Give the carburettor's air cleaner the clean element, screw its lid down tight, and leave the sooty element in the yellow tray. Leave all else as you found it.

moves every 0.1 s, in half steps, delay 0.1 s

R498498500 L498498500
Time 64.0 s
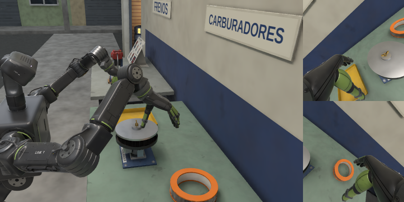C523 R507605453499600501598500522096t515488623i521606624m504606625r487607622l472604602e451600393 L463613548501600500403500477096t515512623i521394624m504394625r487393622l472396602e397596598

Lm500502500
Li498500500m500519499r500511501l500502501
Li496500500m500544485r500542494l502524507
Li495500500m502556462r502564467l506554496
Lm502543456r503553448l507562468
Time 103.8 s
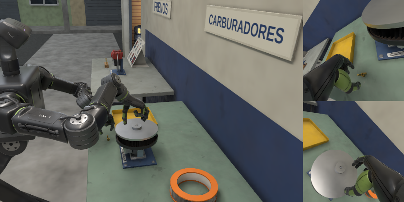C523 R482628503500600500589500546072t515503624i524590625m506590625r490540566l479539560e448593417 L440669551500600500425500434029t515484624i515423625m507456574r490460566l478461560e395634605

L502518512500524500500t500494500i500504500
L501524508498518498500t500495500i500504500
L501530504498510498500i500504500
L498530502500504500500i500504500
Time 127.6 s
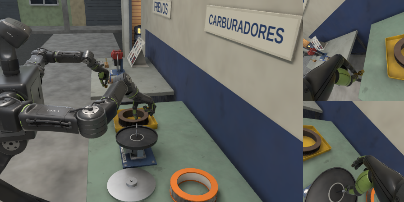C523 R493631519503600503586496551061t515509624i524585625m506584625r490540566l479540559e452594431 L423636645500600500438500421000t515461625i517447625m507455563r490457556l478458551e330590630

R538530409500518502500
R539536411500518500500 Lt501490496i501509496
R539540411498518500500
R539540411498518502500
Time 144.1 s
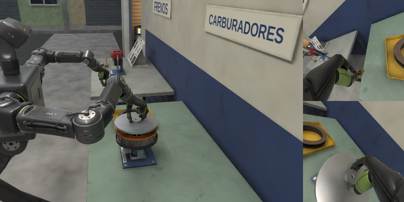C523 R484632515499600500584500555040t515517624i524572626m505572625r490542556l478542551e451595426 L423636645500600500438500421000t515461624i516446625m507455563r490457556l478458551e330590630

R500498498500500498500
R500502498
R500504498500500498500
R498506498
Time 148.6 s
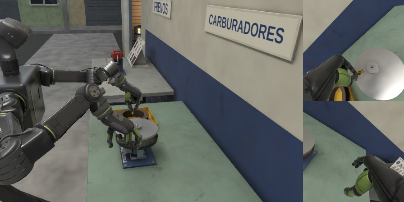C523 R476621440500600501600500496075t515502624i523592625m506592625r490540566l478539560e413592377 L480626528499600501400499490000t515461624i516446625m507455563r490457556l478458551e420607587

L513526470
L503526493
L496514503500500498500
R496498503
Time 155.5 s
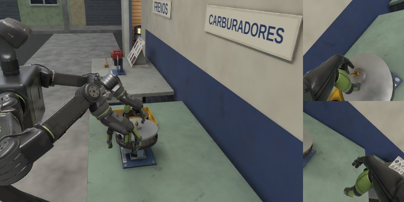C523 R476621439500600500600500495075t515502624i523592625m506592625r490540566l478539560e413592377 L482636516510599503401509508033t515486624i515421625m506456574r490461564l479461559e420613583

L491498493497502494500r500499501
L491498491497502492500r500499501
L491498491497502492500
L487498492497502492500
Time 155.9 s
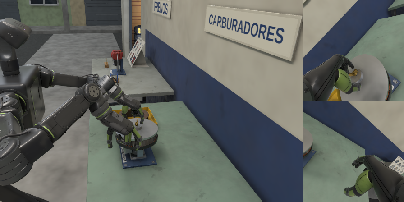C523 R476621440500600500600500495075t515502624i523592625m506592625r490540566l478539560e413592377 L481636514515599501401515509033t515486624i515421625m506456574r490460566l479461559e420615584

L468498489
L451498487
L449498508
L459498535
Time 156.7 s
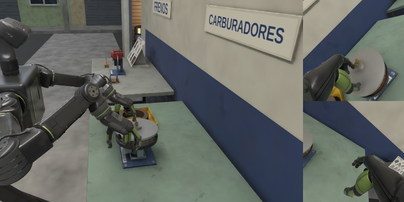C523 R476621440500600500600500495075t515502624i523592625m506592625r490540566l478539560e413592377 L474636521517598499402517510031t515486624i516424625m506456574r490460566l479461559e415617592

L539500466
L510498448i499495500
L475498453i499495500
L449498471i500496500
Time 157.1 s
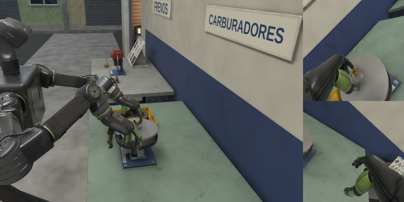C523 R476621440499600500600501495075t515502624i523592625m506592625r490540566l478539560e413592377 L480636514517599499402517509032t515486624i514421625m506456574r490460566l479461559e418616585

L444498505
L455496535i501503500e482500537
L488496551i501505500
L516498550i500507500
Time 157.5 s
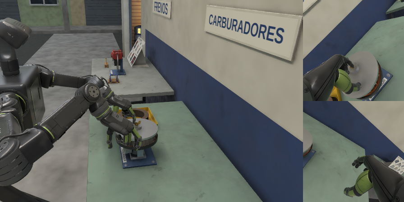C523 R476621439500600500600500495075t515502624i523592625m506592625r490540566l478539560e413592377 L471636516518598499402518510035t515486624i515416625m506456574r490460566l479461559e417618588

L517500534i499505500
L506500515
hold
L500498500i499497500
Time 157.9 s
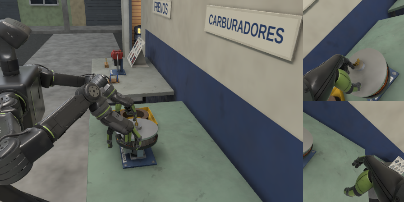C523 R476621440500600500600500495075t515502624i523592625m506592625r490540566l478539560e414592377 L473636521517598499402517509031t515486624i516424625m506456574r490460566l479461559e414617593

hold
Li499495500
hold
Li499495501
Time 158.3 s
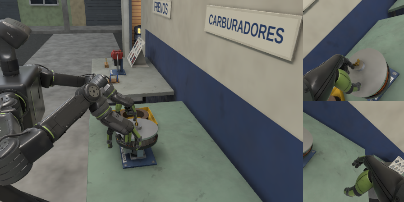C523 R476621440500600500600500495075t515502624i523592625m506592625r490540566l478539560e413592377 L473636521517598499402517509031t515486624i515424625m506456574r490460566l479461559e414617593

L516498500i499495501
L540498494i499495500
L539498476
L519498455i500495500
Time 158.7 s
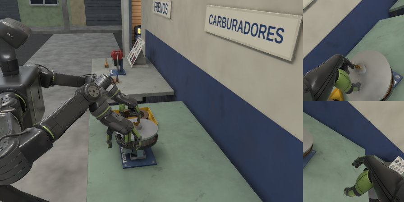C523 R476621440500600500600500495075t515502624i523592625m506592625r490540566l478539560e413592377 L479636520517599499402517509032t515486624i514421626m506456574r490460566l479461559e416617591

L486498452
L456498462
L444498494i502503500e495502509
L448498528i502506500
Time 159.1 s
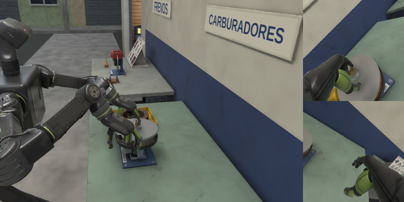C523 R476621439500600500600500495075t515502624i523592625m506592625r490540566l478539560e413592377 L475637511517598499402517509036t515486624i514413626m506456574r490460566l479461559e419617584

L475498550i501507499
L507498558i500508499
L536498539i499507499
L554500512i498502500
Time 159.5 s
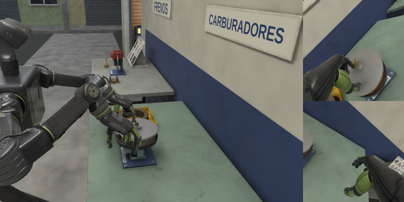C523 R476621440500600500600500495075t515502624i523592625m506592625r490540566l478539560e414592377 L473636520518598499402518510032t515486624i517423625m506456574r490460566l479461559e415618592

L545500479
L523500452i498495501
L488498447i499495501
L458496462i500495501e507500483
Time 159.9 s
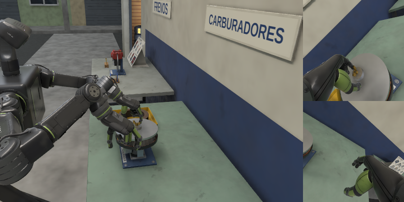C523 R476621440500600500600500495075t515502624i523592625m506592625r490540566l478539560e413592377 L480637515517599499402517509031t515486624i514423625m506456574r490460566l479461559e418617586

L444498492e495502507
L447498526e483506531
L473498547i501504500e477504544
L505498556i500507499
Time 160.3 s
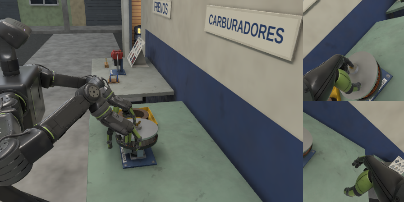C523 R476621439500600500600500495075t515502624i523592625m506592625r490540566l478539560e413592377 L471637515518598499402518509035t515486624i515416626m506456574r490460566l479461559e417618587

L535500541i499506499
L555500514
L545500479i499498500
L523498452i499496500
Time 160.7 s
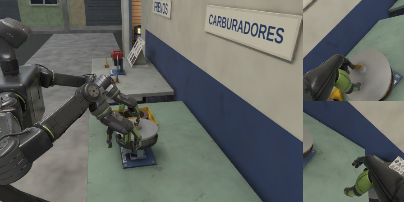C523 R476621440500600500600500495075t515502624i523592625m506592625r490540566l478539560e413592377 L479637521517599499402517509030t515486624i515426625m506456574r490460566l479461559e415617591

L490498449i500495500
L457496460i500496500
L444498491i501498500
L447498524i501501501e483502533
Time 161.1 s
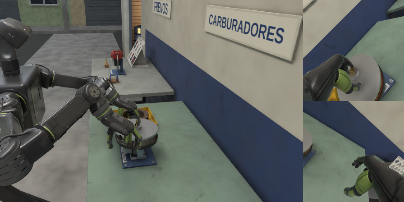C523 R476621439500600500600500495075t515502624i523592625m506592625r490540566l478539560e413592377 L476637511517598499402517509034t515486624i514417625m506456574r490460566l479461559e419617584

L473498547i501504501
L505498556i500506500
L532500539500492502500i499507500
L552500510500480500500
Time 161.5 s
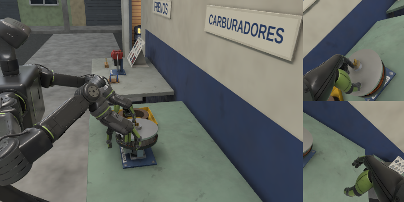C523 R476621439500600500600500495075t515502624i523592625m506592625r490540566l478539560e413592377 L473637520517598499402518509032t515486624i516423625m506456574r490460566l479461559e415618592

L546498473500476500500i499499500
L524500444500476500500i499496500
L491498441500476498500i500495500
L460496454500476498500i500496500
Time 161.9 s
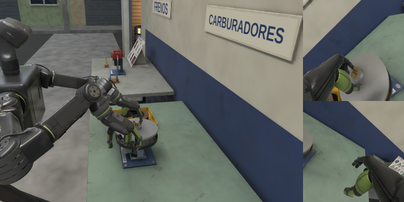C523 R476621440499600500600501495075t515502624i523592625m506592625r490540566l478539560e413592377 L480637514517599502402517491032t515486624i514422625m506456574r490460566l479461559e420617581

L452496479500478500500e513490470
L460498504500478500500e509476495
L476498512502484500500i501505500e506480499
L489498510i500506500
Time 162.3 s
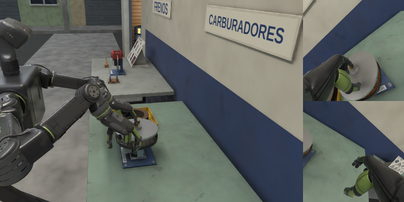C523 R476621439500600500600500495075t515502624i523592625m506592625r490540566l478539560e413592377 L473637510517598505405518475035t515486624i515416625m506456574r490460566l479461559e423615574

L495498505500498500500i499507500
Li499508499
Li499509499
Li499510499
Li498509500
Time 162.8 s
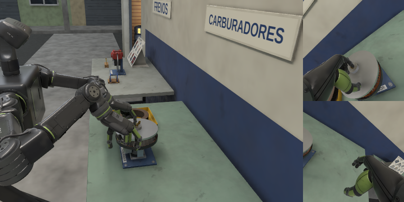C523 R476621439500600500600500495075t515502624i523592625m506592625r490540566l478539560e413592377 L473637510517598505405518474034t515486624i516418625m506456574r490460566l479461559e423614574

hold
hold
hold
Li499503499
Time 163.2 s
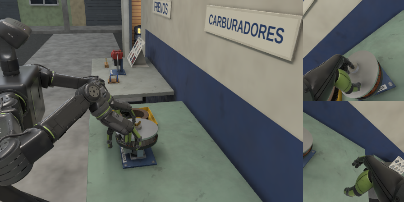C523 R476621439500600500600500495075t515502624i523592625m506592625r490540566l478539560e414592377 L472637511517598505405518474031t515486624i515423626m506456574r490460566l479461559e423614574

L497500505500502502500
L496500511500508502500i499502499e497488521
L494498515500514500500i499501500
L495496517500516500500i499499500
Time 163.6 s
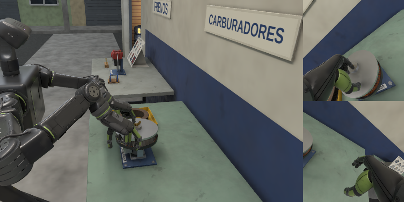C523 R476621439500600500600500495075t515502624i523592625m506592625r490540566l478539560e414592377 L472637511517598505404517477031t515486624i515425625m506456574r490460566l479461559e423613576

L495498517500518500500i498498500
L497498519500518500500
L497498521500518500500i498497500
L497498521500520500500i497496500
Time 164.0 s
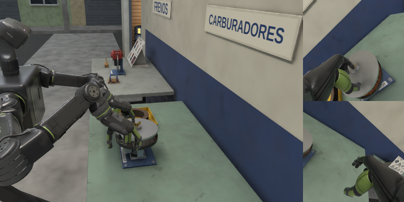C523 R476621439500600500600500495075t515502624i523592625m506592625r490540566l478539560e414592377 L472637513517598502402517490031t515486624i516424625m506456574r490460566l479461559e421613583

L499498520500520500500
L501498522500518500500i497496500
L504498524500518500500i497495500
L504498524500518498500
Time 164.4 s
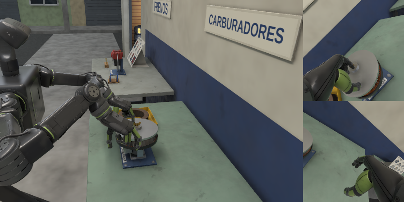C523 R476621439500600500600500495075t515502624i523592625m506592625r490540566l478539560e414592377 L471637515517599499402517506031t515486624i516424625m506456574r490460566l479461559e417613590

L506498523500518498500i497494500
L506498525500518500500i496493500e484492527
L508498525500516500500i496492500
L510498525500516498500
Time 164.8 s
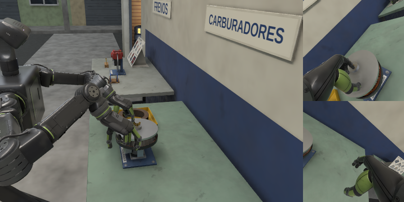C523 R476621439500600500600500495075t515502624i523592625m506592625r490540566l478539560e414592377 L471637517516599496404517522031t515486624i516424625m506456574r490460566l479461559e414613596

L512498526502516498500i495491500
L514498526502516500500
L516498526500516500500i495490500
L516498526500516498500i494489500
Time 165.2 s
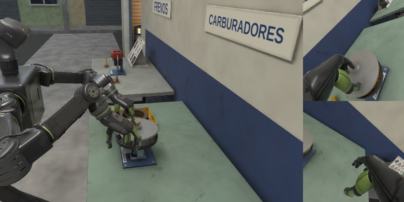C523 R475621439500600500600500495075t515502624i523592625m506592625r490540566l478539560e414592377 L472637519515599494409517537031t515486624i516424625m506456574r490460566l479461559e411612600

L518498526502514498500
L520498525502514498500i494488499
L522498525500516498500i494487499
L524498525500516498500i493486498
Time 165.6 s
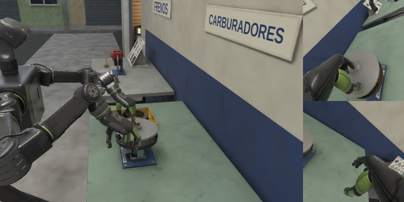C523 R475621439500600500600500495075t515502624i523592625m506592625r490540566l478539560e414592377 L473637521514599491415517551031t515486624i516424626m506456574r490460566l479461559e408612603

L526498524502514498500
L528498524502512498500i492484499
L500500502500496500500i492483499
Li491481499
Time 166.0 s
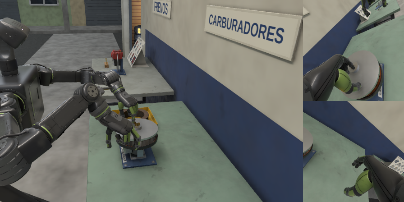C523 R475620439500600500600500495075t515502624i523592625m506592625r490540566l478539560e414592377 L474637522512599489424516563030t515486624i517426625m506456574r490460566l479461559e408611604

hold
hold
Li496491499
Li496492499
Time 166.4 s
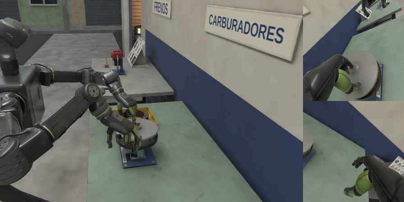C523 R476621440500600500600500495075t515502624i523592625m506592625r490540566l478539560e414592377 L473638521512599489422516560035t515486624i513416625m506456574r490460566l479461559e408612604

Li497493499
L505498507i498494499
L503496506i498495499
L501496504i498496499
L498492502i499497500
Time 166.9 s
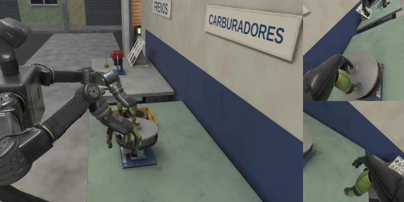C523 R476621439500600500600500495075t515502624i523592625m506592625r490540566l478539560e413592377 L473638521512599489422516560035t515486624i513416625m506456574r490460566l479461559e408612604

L498482502i499498500
L498472502i500500501
L498472502i500502500
L498478500i502505500
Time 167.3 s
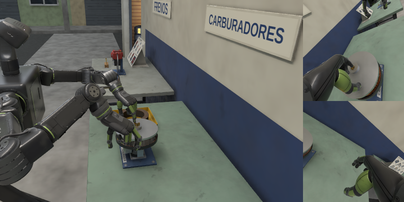C523 R476621440500600500600500495075t515502624i523592625m506592625r490540566l478539560e413592377 L473635521512599490421516559036t515486624i512414625m506456574r490460566l479461559e408610604

L498488500i502505500
Li502504500
hold
hold
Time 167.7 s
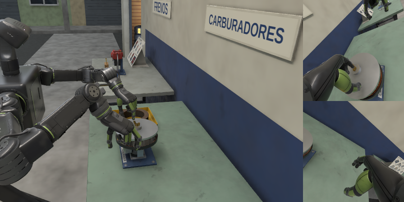C523 R476621440500600500600500495075t515502624i523592625m506592625r490540566l478539560e413592377 L473632521512599490421516559033t515486624i515420625m506456574r490460566l479461559e409609604

L495498497500488500500
L493498493500474500500
L492498489500470498500
L492498489500468498500
